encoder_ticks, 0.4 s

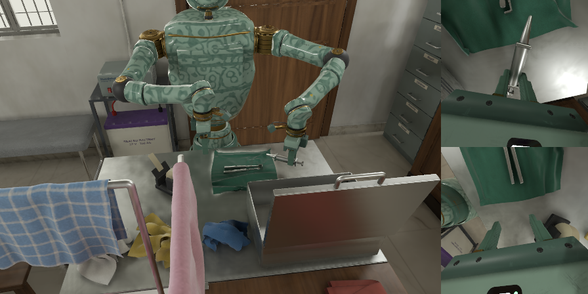R joints 87 17 -84 96 116 -115 25, 470 -29 111, 1 0 -100, 100 0 1, 60. L joints 95 52 -104 98 110 -87 -45, 501 292 51, 1 1 -100, -89 46 0, 22. Torso joints 290. Base. Camera 1381 25 769, -81 0 -59, 3 100 -3
3039,2240,1094,3135,3370,745,2337,60,3131,2643,861,3164,3296,1059,1534,22,290,0,0,2048

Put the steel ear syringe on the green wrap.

3038,2240,1095,3135,3369,745,2337,60,3143,2545,847,3160,3303,1061,1777,12,290,0,0,2048
